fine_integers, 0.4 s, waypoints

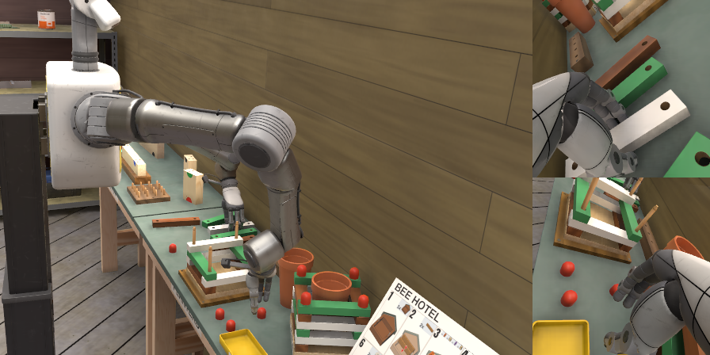R 444 -294 113, 0 0 -100, 42 91 0, 41, tips 14 22 134, 25 79 135, 7 79 135, -11 80 132. L 584 391 18, 0 0 -100, -8 100 0, 36, tips 14 -25 134, 25 -77 136, 6 -77 135, -12 -77 132. Camera -37 -1546 926, 34 88 -33, 94 -34 7
44376,-29433,11328,-6694,-30677,45,4119,1389,2207,13407,2497,7949,13547,680,7944,13539,-1143,7991,13172,58433,39114,1780,1217,-31385,-10,3574,1437,-2494,13394,2501,-7699,13561,640,-7678,13526,-1156,-7724,13154

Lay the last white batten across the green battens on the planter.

44383,-29426,11329,-6697,-30675,52,4109,1422,2211,13410,2498,7938,13546,678,7965,13535,-1142,7995,13169,58445,39129,1789,1218,-31387,-20,1482,1470,-2796,13397,2506,-6798,13572,639,-6935,13533,-1154,-6798,13159
